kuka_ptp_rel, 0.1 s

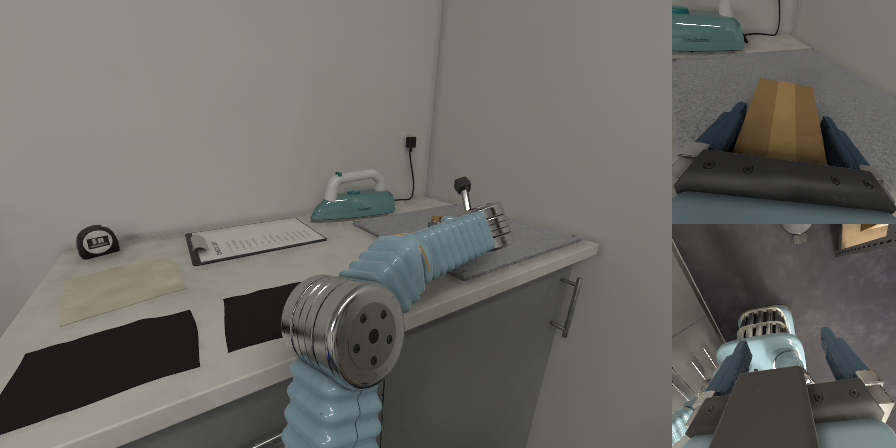R joints -25 10 -1 68 -19 109 18, 424 -203 914, 0 0 -100, 0 -100 0, 94. L joints -9 9 -19 78 -78 45 -110, 592 548 947, 58 74 -34, 79 -61 0, 94. Torso joints 236. Camera 18 82 1184, 46 83 -31, 87 -48 0

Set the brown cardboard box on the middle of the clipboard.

L: GRIP(66.0)
